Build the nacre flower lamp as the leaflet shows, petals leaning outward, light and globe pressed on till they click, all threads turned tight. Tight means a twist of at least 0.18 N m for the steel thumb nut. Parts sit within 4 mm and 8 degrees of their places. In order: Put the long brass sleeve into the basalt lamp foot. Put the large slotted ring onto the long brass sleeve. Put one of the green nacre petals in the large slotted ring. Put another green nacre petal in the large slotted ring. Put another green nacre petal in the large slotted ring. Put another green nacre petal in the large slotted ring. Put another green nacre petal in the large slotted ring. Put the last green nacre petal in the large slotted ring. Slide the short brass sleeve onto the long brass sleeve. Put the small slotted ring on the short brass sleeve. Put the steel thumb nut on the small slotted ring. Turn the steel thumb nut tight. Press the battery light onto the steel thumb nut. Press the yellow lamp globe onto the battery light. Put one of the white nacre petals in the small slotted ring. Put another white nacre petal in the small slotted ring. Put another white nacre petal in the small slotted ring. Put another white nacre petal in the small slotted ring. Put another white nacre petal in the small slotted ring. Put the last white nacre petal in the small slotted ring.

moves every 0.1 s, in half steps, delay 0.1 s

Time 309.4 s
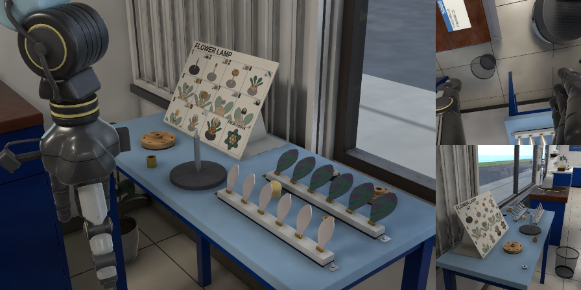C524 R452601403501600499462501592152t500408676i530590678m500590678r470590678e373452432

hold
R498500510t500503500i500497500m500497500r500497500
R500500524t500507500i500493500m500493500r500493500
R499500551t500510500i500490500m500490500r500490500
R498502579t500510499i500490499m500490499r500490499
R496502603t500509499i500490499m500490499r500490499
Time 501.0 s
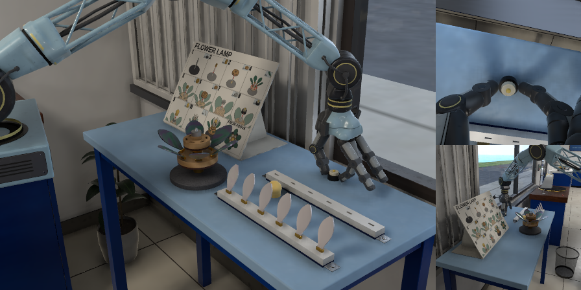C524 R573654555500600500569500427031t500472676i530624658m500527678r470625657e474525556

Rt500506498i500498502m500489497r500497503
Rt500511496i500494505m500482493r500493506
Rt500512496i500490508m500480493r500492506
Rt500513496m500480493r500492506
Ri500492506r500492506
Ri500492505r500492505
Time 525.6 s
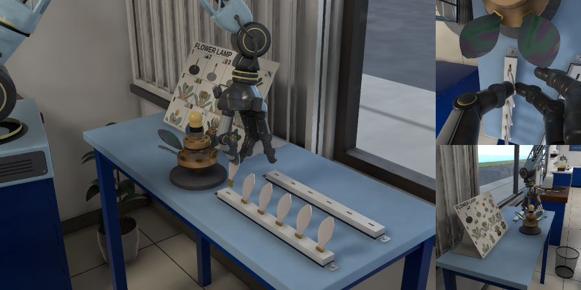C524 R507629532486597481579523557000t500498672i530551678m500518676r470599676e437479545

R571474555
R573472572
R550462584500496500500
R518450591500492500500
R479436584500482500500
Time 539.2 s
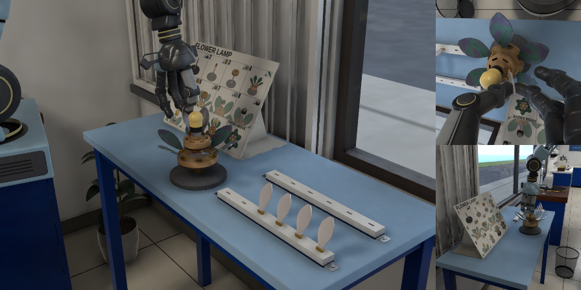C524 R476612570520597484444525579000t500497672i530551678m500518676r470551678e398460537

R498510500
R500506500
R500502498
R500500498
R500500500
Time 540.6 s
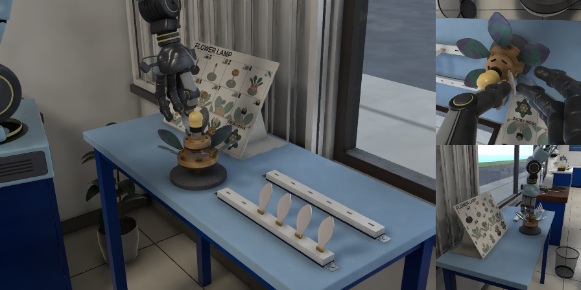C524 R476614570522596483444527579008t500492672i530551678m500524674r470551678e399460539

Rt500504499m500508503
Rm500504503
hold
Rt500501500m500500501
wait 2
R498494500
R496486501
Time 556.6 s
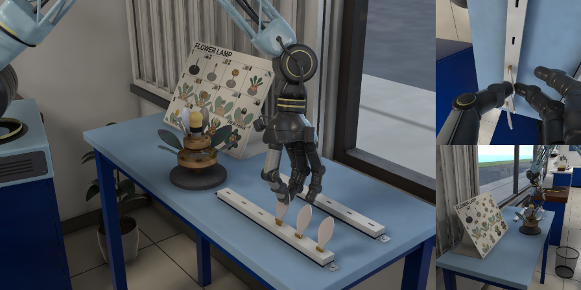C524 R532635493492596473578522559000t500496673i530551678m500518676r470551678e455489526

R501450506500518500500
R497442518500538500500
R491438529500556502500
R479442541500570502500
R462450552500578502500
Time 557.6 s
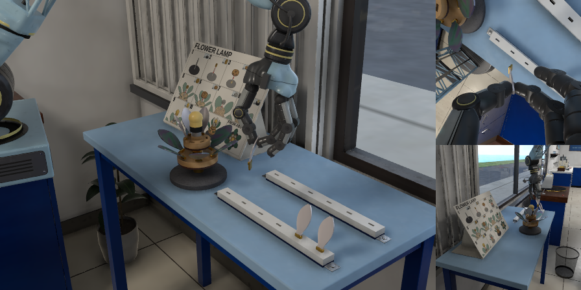C524 R515610514473596494588522458000t500496673i530551678m500517676r470551678e441479534

R435476560502580502500
R435476560502580502500
R433478559500578500500
R433480559500578500500
R432482561502578502500
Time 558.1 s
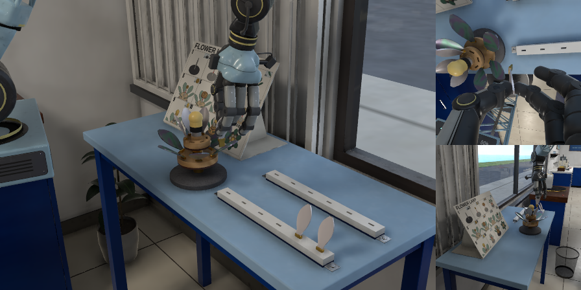C524 R498604532477596514535522409000t500496673i530551678m500517676r470551678e424469535

R432486561502578502500
R434494561500576500500
R441506557500564500500
R455518549500548500500
R474526534500530500500
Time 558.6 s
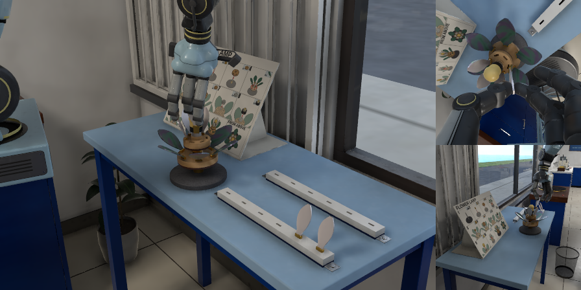C524 R481603548491596526470522407000t500496673i530551678m500517676r470551678e402460531

R484526520500514500500
R494520509
R498512502
hold
hold
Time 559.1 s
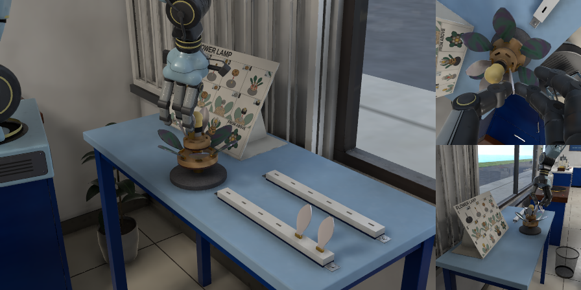C524 R478608552494596527461522411000t500496673i530551678m500517676r470551678e400460532

hold
R502502498502502500500
R501506494504504501500
R501508492506506499500
R499508496504506499500
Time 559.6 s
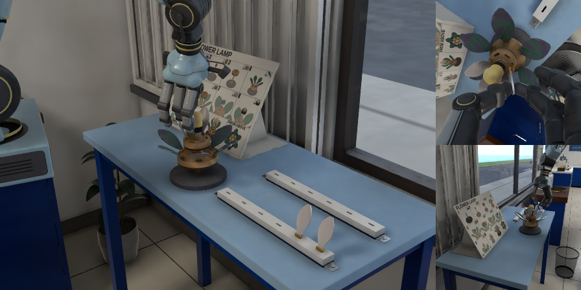C524 R478609551494596529459524412000t500496673i530551678m500517676r470551678e401460532

R498508500
R497506504
R498506502
R496504499
R498504502
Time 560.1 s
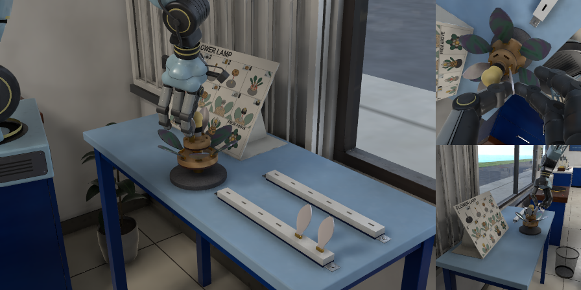C524 R478611551495595530458525413000t500496673i530551678m500517675r470551678e402460532

R500504500502500500500
R501508496504500499500
R501510494507500497500
R499510496
R501510496502502498500
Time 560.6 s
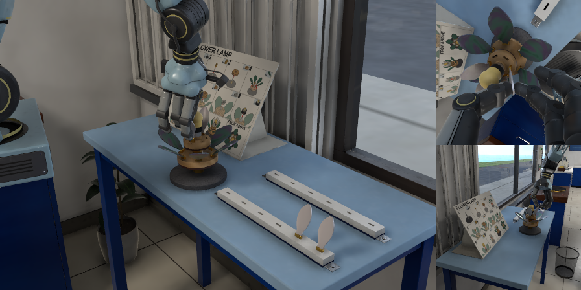C524 R477613551496594533458529414000t500496673i530551678m500517675r470551678e404460532

R500510498502500498500
hold
hold
hold
Rt500500498m500506500
Rt500500497m500506498
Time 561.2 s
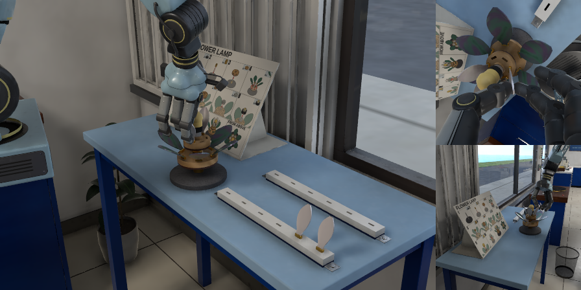C524 R477614550497594534458530414000t500496673i530551678m500517675r470551678e405461532

Rt500498497m500506498
Rt500497498m500507498
Rt500499500m500510501
Rt500501501m500509503
Rm500504503
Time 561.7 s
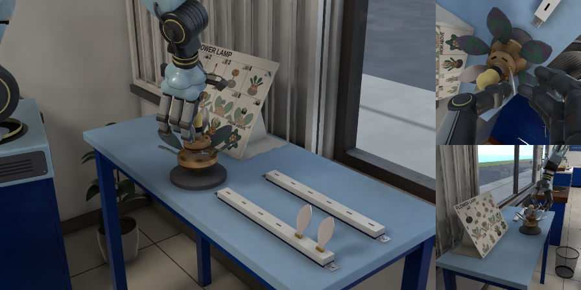C524 R477614550497594534458530414010t500494670i530551678m500527673r470551678e405461532

Rm500502502
Rm500501502
hold
Rm500500501
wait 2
R498494498
R499486494
R505474485500492500500
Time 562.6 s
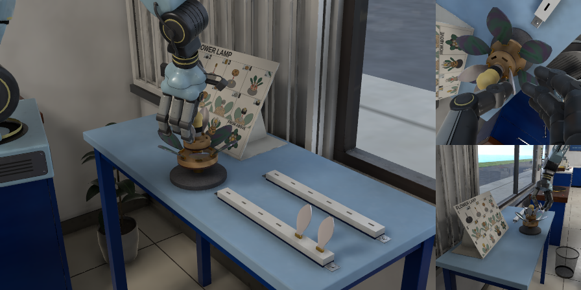C524 R477614550497594534458530414014t500495671i530551678m500533678r470551678e405461532

R514466476500480500500
R533468463500460500500
R550476450498442502500
R564488438498430502500
R569500433498424500500
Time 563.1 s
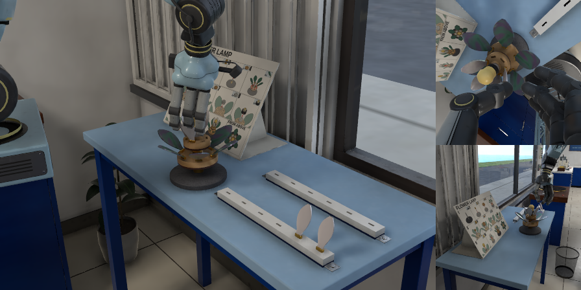C524 R484606542488594531484529406014t500495671i530551678m500533678r470551678e408462531

R569508429498422500500e592544518
R571514431498422500500
R569516431498422500500
R567516431498422498500
R567518433498424498500
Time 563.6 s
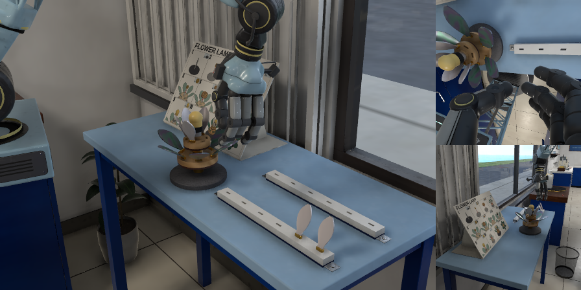C524 R502608523471595513552527419014t500495671i530551678m500533678r470551678e432473534

R567520433498424498500
R567522433498422498500
R566522435499422496500
R566522435501422496500
R566526437501422496500
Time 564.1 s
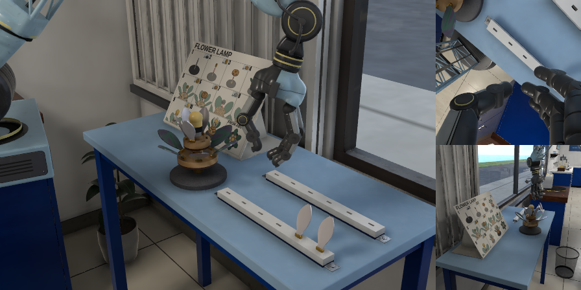C524 R521613503471595490593526475014t500495671i530551678m500533678r470551678e447483530

R566532439499422496500
R561540442499424494500
R551550450501432494500
R540558458501444496500
R525560472501464496500
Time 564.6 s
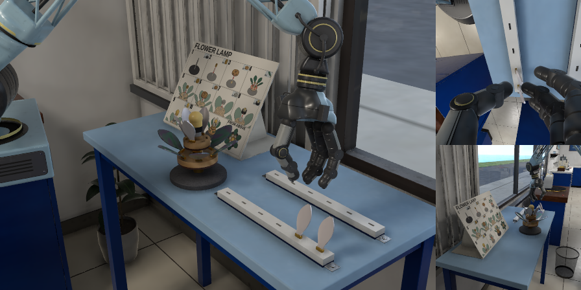C524 R538623486485596475587524543014t500495671i530551678m500533678r470551678e456490523

R511554484501480496500
R500544490
R495534493498498498500
R494524497
R496514499
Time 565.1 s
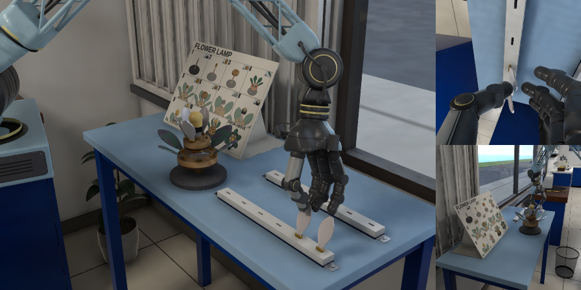C524 R541636481491596473578524558014t500495671i530551678m500533678r470551678e461495520

R498506498
hold
hold
hold
Rt500504498m500494502
Rm500488498
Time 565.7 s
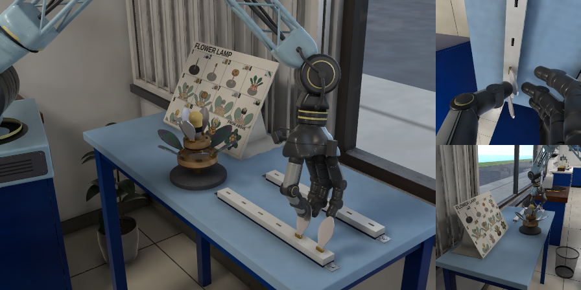C524 R541638481491596473578524558014t500495671i530551678m500533678r470551678e462496520

Rm500487497
Rm500486496
Rm500488497
Rt500502500m500488496
Rm500486495
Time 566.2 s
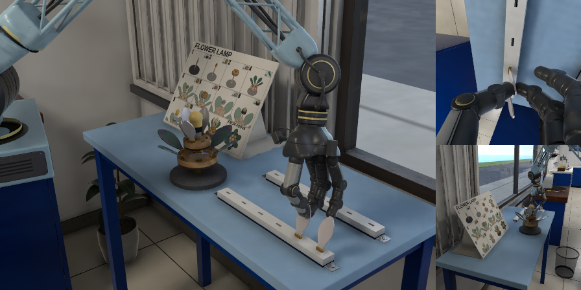C524 R541638481492596473578524558000t500498670i530551678m500519676r470551678e462496520

Rt500502501
Rt500503501
Rt500504500m500488495
Rt500506499
hold
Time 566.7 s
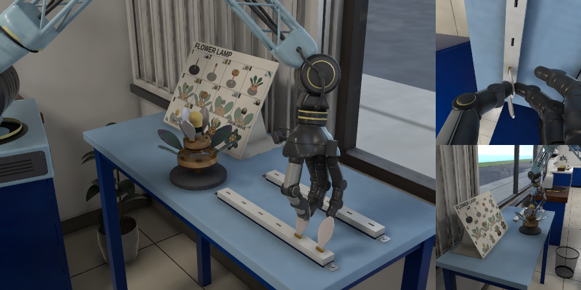C524 R541638481492596473578524558000t500496673i530551678m500517676r470551678e462496520

hold
R500496502
R500492502
R500484500
R500476500
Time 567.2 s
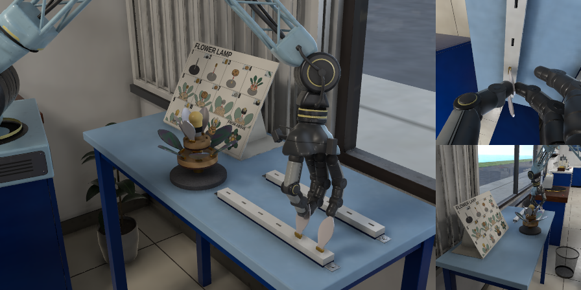C524 R541637481491596473578524558000t500497673i530551678m500518676r470551678e461495520

R500466502500502500500
R493458505500508500500
R481450515500520500500
R470446531500532500500
R457448557500544502500
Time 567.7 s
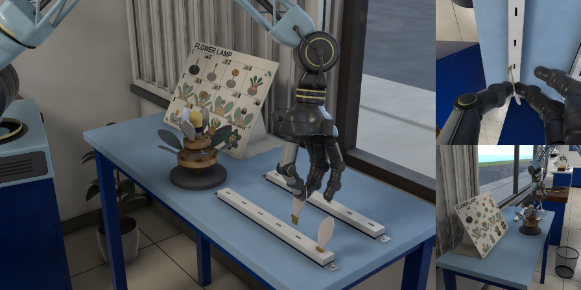C524 R538626483489596474584523549000t500497673i530551678m500518676r470551678e456490521

R448454578500554502500
R443462591500558502500
R441466595500560502500
R438466597500560502500
R436466596502558502500
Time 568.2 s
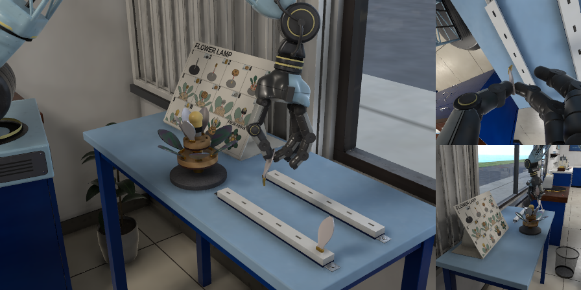C524 R523615506478596482597522501000t500497673i530551678m500518676r470551678e446482531

R435466594502558502500
R433468592502560502500
R433468594502560502500
R431468593502558502500
R429474589500556502500
